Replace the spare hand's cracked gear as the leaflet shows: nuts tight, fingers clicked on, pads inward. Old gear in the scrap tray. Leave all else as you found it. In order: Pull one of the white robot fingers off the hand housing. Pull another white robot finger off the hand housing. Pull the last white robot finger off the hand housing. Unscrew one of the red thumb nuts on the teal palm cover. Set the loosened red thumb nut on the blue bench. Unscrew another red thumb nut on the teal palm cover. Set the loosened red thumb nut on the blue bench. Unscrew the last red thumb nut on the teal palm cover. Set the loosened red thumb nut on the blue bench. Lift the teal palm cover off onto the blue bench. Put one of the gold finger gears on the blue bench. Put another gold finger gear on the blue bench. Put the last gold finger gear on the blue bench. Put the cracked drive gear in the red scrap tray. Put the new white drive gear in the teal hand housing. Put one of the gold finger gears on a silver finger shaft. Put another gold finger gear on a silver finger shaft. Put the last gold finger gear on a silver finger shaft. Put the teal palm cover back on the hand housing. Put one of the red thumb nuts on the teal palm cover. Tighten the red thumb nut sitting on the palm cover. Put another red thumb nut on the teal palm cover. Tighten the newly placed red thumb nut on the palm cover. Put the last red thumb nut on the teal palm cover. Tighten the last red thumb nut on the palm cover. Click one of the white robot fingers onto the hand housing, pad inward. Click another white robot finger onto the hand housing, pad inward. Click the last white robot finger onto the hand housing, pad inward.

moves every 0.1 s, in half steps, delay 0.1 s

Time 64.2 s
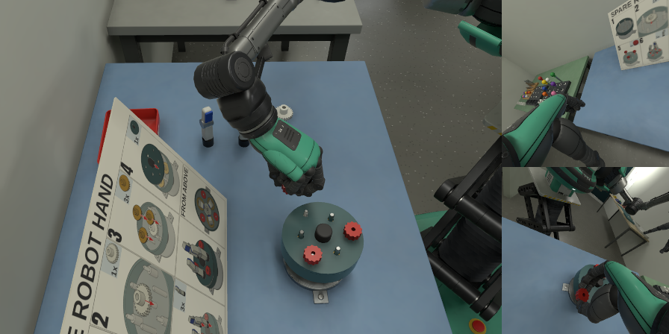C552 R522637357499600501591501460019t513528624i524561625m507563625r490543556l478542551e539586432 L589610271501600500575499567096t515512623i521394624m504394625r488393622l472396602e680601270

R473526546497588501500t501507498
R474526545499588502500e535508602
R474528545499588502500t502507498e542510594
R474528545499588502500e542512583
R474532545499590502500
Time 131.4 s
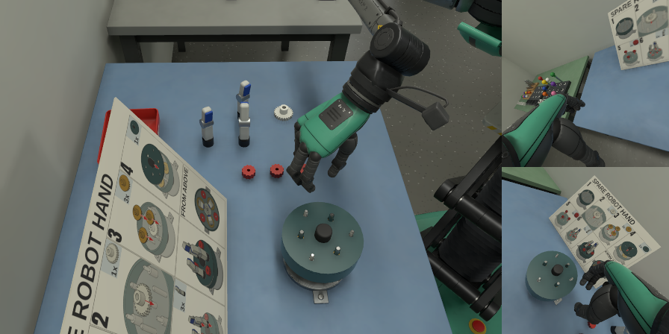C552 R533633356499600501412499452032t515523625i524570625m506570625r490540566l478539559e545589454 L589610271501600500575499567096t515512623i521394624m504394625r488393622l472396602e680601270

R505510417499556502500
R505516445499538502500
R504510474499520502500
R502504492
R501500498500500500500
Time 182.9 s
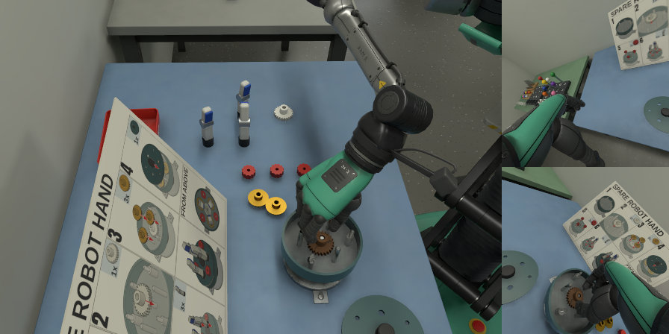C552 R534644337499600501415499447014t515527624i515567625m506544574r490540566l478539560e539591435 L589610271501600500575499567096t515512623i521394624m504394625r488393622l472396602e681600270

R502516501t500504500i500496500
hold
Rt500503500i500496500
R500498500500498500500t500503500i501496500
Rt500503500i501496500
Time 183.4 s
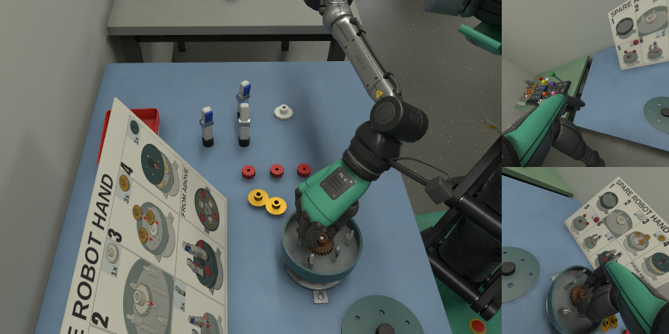C552 R534648337499600500415499447008t515530624i515564625m506544574r490540566l478539560e539593435 L589610271501600500575499567096t515512623i521394624m504394625r488393622l472396602e681600270

Rt500503500i501496500
Rt500501499i500497499
Rt501508498i501492497m500500498r500501498l501500498
Rt501514496i502486495m500500497r500500497
Rt501516495i502485495m500500497r500500497l501501497
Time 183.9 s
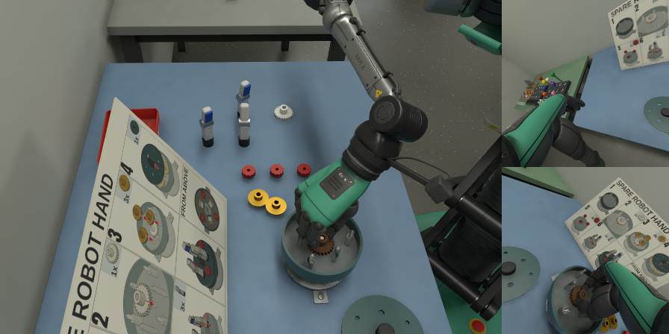C552 R534648337499600500415499447006t515531624i516561625m506544574r490540566l478539560e539593435 L589610271501600500575499567096t515512623i521394624m504394625r488393622l472396602e681600270

R500496500i502486495m500500497r500500497
R500478500t502513496i502488496m500500497r500500497l501500498
R502458501t502511496i502489496m500500497r500500497l500500498
R502446501t502511497i502490497m500500497r500500497l500500498
R499444502t502510497m500500497l500500498e501476503
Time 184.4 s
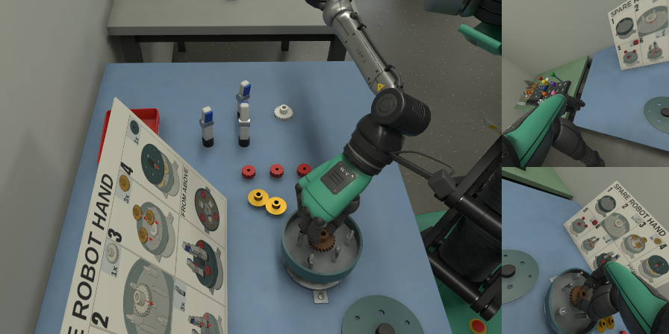C552 R534645337498600500415499447004t515533624i516559625m506544569r490540561l479540556e539591435 L589610271501600500575499567096t515512623i521394624m504394625r488393622l472396602e681600270

R484434511i501491497m500500497r500501497l500501498e503474515
R464430525t501509498m500500497l500501498e506476529
R435448547500504500500m500500497l500501498
R411474564r500501499
R400498571500504500500i501492497m500501498l500501499
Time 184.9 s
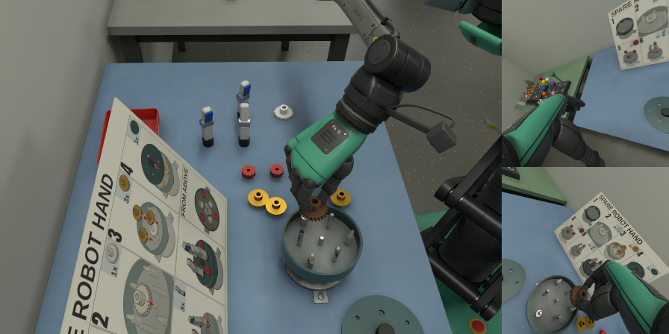C552 R527627342498600501415499448004t515532624i516559625m507544564r490541557l478541552e541586442 L589610271501600500575499567096t515512623i521394624m504394625r488393622l472396602e681600270

R397510572500506500500r500501499
R397516572500506500500r499501499
R400516571500506500500e515504537
R400514571500506500500e513500529
R399514573499506502500
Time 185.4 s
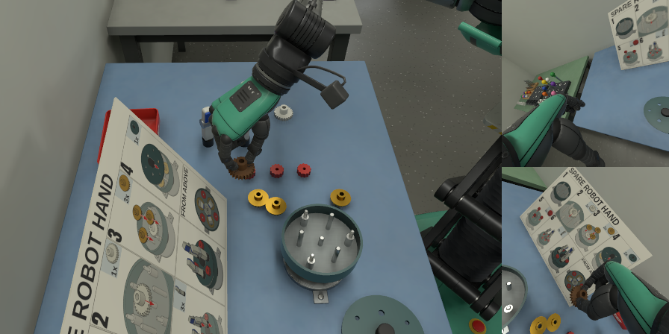C552 R499630362500600501412501452005t515533624i516560625m507545562r490542556l478542551e546589456 L589610271501600500575499567096t515512623i521394624m504394625r488393622l472396602e681600270

R399516573
R400516571501504503500
R400514571501506503500
R400514571500506500500
R401518569500506500500
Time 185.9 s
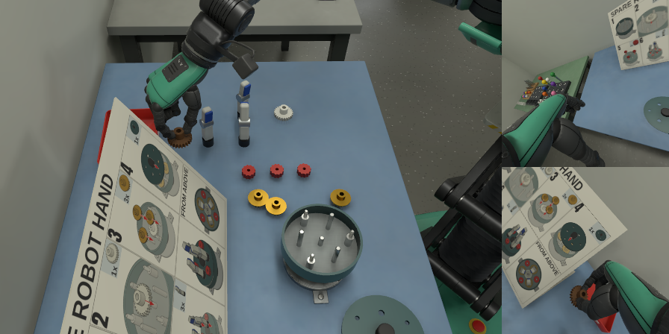C552 R472634381500600502411501455005t515533624i516560625m507545562r490542556l478542551e547590459 L589610271501600500575499567096t515512623i521394624m504394625r488393622l472396602e681600270

R402524568499506502500e487502471
R410542563501506503500e485506463
R419554554e484514453
R447560534
R476554516499502502500
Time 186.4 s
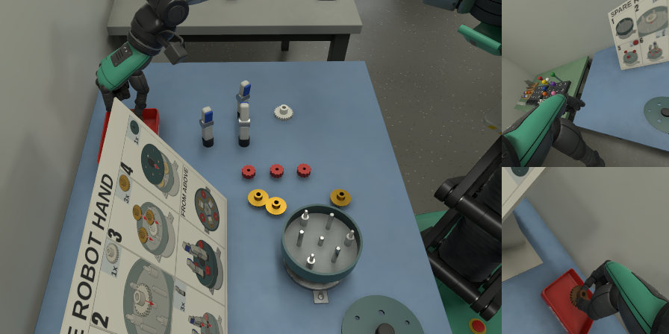C552 R449642398501600502409502459005t515533624i516560625m507545562r490542556l478542551e543592450 L589610271501600500575499567096t515512623i521394624m504394625r488393622l472396602e681600270

R494532503
hold
R501500498
hold
R501502498
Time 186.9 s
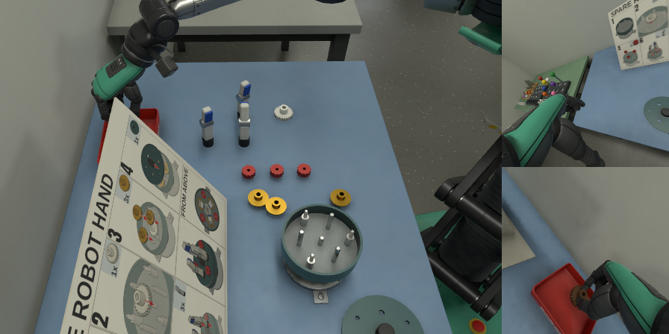C552 R444651401501600501409501460005t515533624i516560625m507545562r490542556l478542551e542595447 L589610271501600500575499567096t515512623i521394624m504394625r488393622l472396602e681600270

R502518497501500498500
R503534495
R502540497
R501536498
R502526501
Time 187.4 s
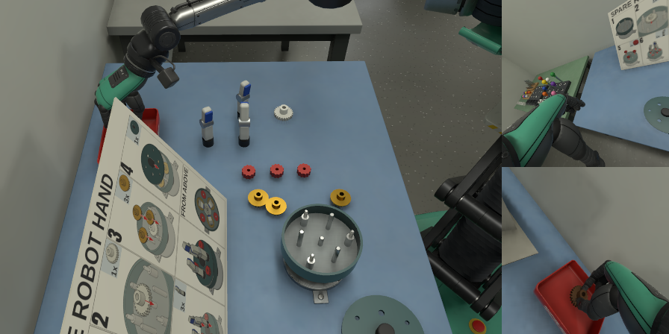C552 R445657400502600502409502460005t515533624i516560625m507545562r490542556l478542551e542597445 L589610271501600500575499567096t515512623i521394624m504394625r488393622l472396602e681600270

R502514501500500500500
R502510501
R500510500t501507498i501494499
R500506500t500502499i500498499
Rt500499500i500501500
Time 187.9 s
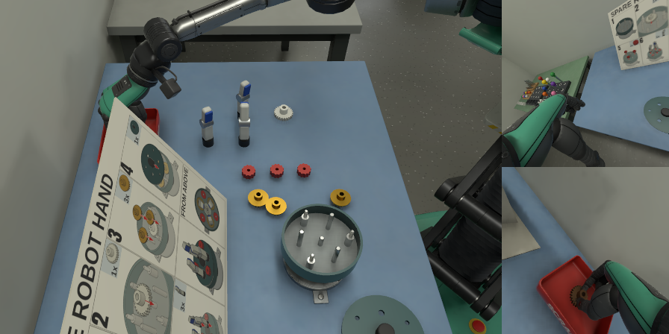C552 R445662400502600502409503460005t515533624i516560625m507545562r490542556l478542551e542599445 L589610271501600500575499567096t515512623i521394624m504394625r488393622l472396602e681600270

Rt500499500
Rt500498500i500502500
Rt500498500i500502500
Rt500496500i500504500
Ri499504500
R500500500i499504500
hold
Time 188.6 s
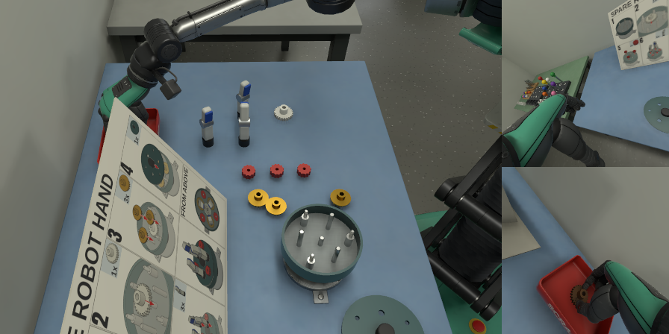C552 R445663400502600502409503460013t515527624i515565625m507545562r490542556l478542551e542599445 L589610271501600500575499567096t515512623i521394624m504394625r488393622l472396602e681600270

Ri500502500
hold
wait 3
R500488500i500500501
R500476500i500499501
R500468500i500499500m500499504r500498502l500499501
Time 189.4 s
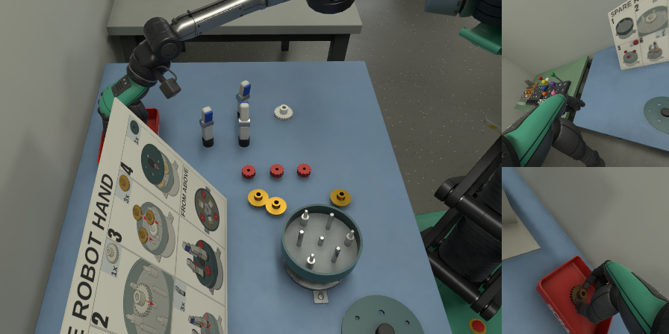C552 R445662400502600502409503460014t515527624i515567625m507545562r490542556l478542551e542599445 L589610271501600500575499567096t515512623i521394624m504394625r488393622l472396602e681600270

R505466503m500499506r500498506l500500503
R524450507t500499500m500499508l500499504
R549438515i500501500m500500505l501498506
R578438525500498500500m499501504r500500502
R602448532m500500502r500500502
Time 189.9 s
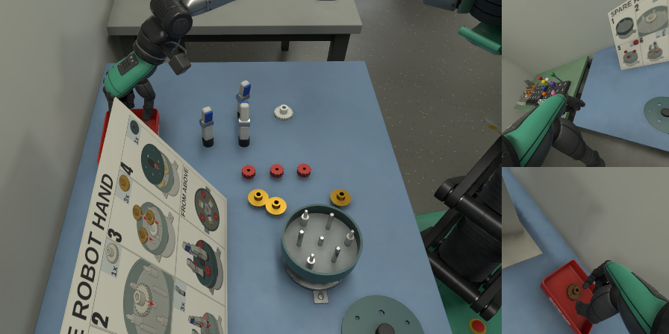C552 R452648402501600502408502460014t515526624i515567625m507544570r490540562l478540557e545595454 L589610271501600500575499567096t515512623i521394624m504394625r488393622l472396602e681600270

R613456537499496497500m500500502l500500502
R616462536499496497500m500500502r500500502
R616466536499496497500r500500502l501500501
R616466536m500500502r500500502e581502576
R616466536499496497500e582508562
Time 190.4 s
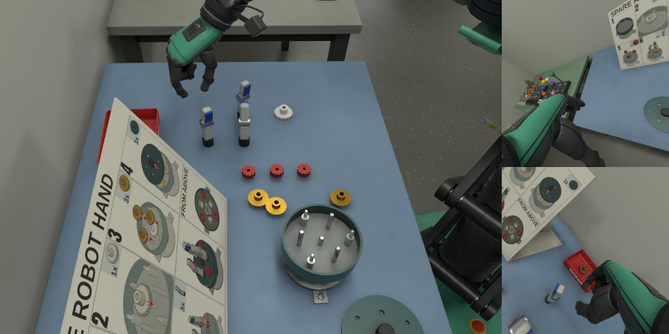C552 R481637412500600502409501458015t515526624i515568625m506544573r490540565l479539559e563591480 L589610271501600500575499567096t515512623i521394624m504394625r488393622l472396602e681600270

R617466534e588510556
R616470536501496498500e593508550
R616480536e598508542
R608514534499496497500e606508537
R595552528e600508524
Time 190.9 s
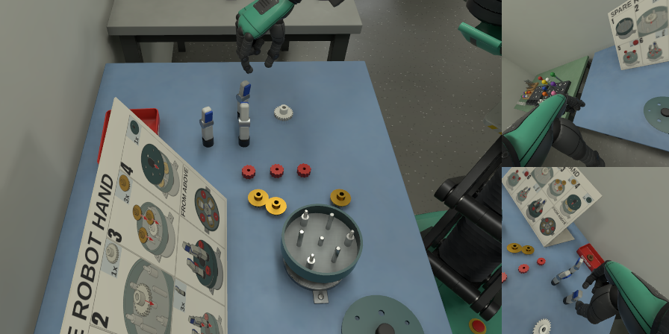C552 R512631422499600502410500456015t515526624i515568625m507544574r490540566l479539559e588593495 L589610271501600500575499566096t515512623i521394624m504394625r488393622l472396602e681600270

R563586519e574502516
R533608510e535498504
R511598504e508496502
R504576500e494502499
R500540500
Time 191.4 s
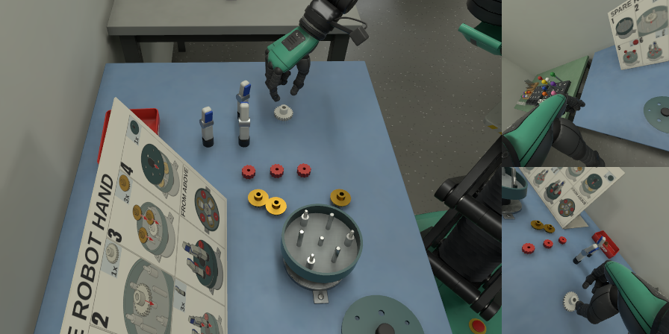C552 R524654425500600501411501454015t515526624i515568625m507544574r490540566l479539559e604594498 L589610271501600500575499567096t515512623i521394624m504394625r488393622l472396602e681600270

hold
hold
hold
R502508504
R502518508500502500500
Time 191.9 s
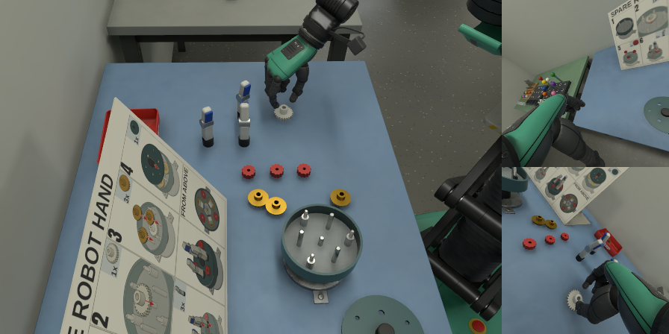C552 R524658425500600501411501454015t515526624i515568625m507544574r490540566l479539559e603594498 L589610271501600500575499567096t515512623i521394624m504394625r488393622l472396602e681600270

R500526507
R500528504t501502500i500498500
R502518501t501504500i500496500
Rt500504500
Rt500504500i500496500
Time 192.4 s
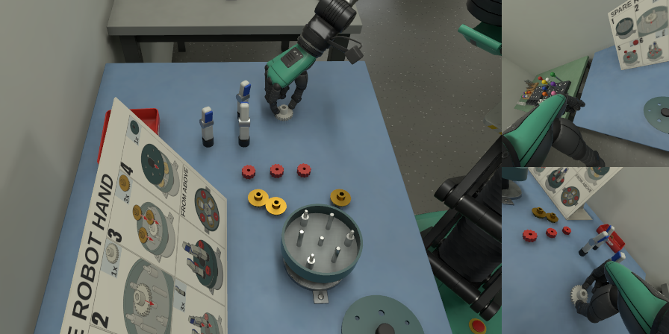C552 R524663427500600501411501455011t515529624i515565625m507544574r490540566l479539559e603594498 L589610271501600500575499567096t515512623i521394624m504394625r488393622l472396602e681600270

R500498500500498500500t500503500i500496500
Rt500503500i500496500
Rt500501500i500499500
Rt500505498i501494498m500500499
Rt501512496i502488496m500500497r500500497l500500497
Rt502516494i503484494
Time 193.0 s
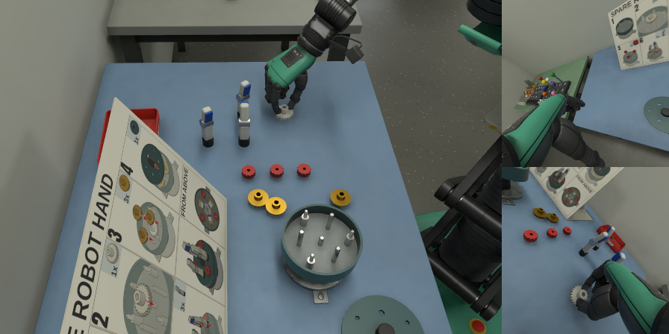C552 R524663427500600501411501454006t515532624i515562625m507544574r490540566l479539559e603594498 L589610271501600500575499567096t515512623i521394624m504394625r488393622l472396602e681600270

Rm500500497r500500497l501500497
R500498500t501514496i502486495m500500497r500500497l501501498
R500492500t500512497i501488496m500500497l501501498
R499480497t500510497i501489496m500500497r500500497l500500498
R502452485i502490497m500500497r500501497l500500498e500502500
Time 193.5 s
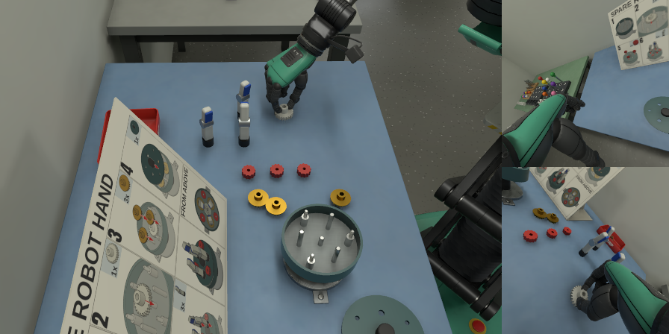C552 R524663427500600501411501454004t516533623i516560625m507544570r490540561l479540556e603594498 L589610271501600500575499567096t515512623i521394624m504394625r488393622l472396602e681600270

R504428465500498500500t501509497m500500497l500500498e489506498
R509424433i502491497m500500497r500501498l500501498e459506494
R513438403500496500500i501491497m500500497r500501498l500501498e423506485
R513452387m500500497
R514464383500496500500m500501498r500501499l500501499
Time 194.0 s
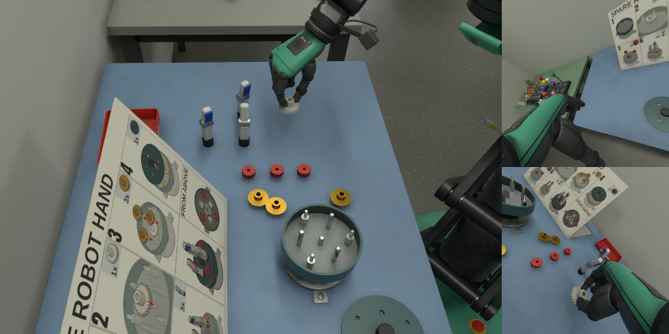C552 R526646413500600501412500453005t516533624i516560625m507544565r490541557l478541552e594595496 L589610271501600500575499567096t515512623i521394624m504394625r488393622l472396602e681600270

R515470381499496502500t500508498r500501499
R516472379499496502500
R516472379i501492498r500501499
R515472381499496502500
R515472381
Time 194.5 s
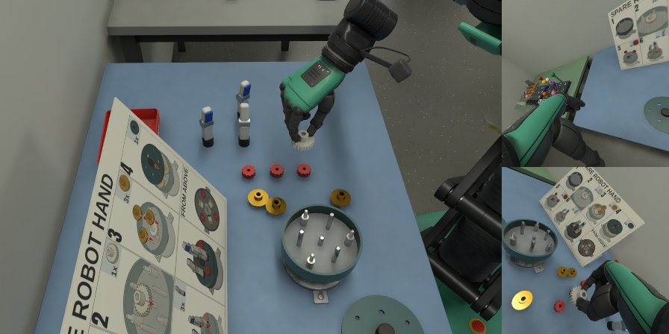C552 R529638381498600500413499451005t516532624i516560625m507545563r490543556l478542551e562592479 L589610271501600500575499567096t515512623i521394624m504394625r488393622l472396602e681600270

R516472379499496502500e422478380
R517474377499496502500e437474375
R515480381499496502500e453478379
R514506397e469492396
R512530421499496502500e482504420
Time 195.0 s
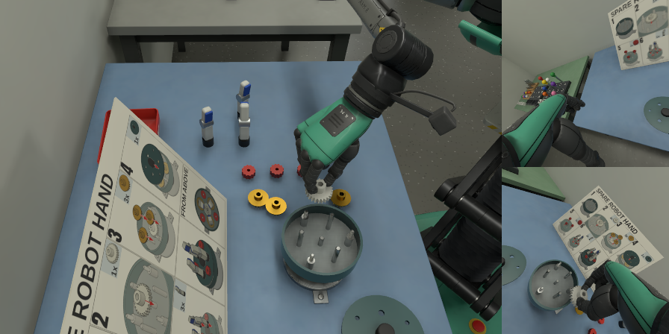C552 R533631348497600500415497448005t516533624i515561625m507545563r490543556l478542551e542586447 L589610271501600500575499567096t515512623i521394624m504394625r488393622l472396602e681600270

R506546455e491512455
R503550488
R501534503498500499500
hold
hold
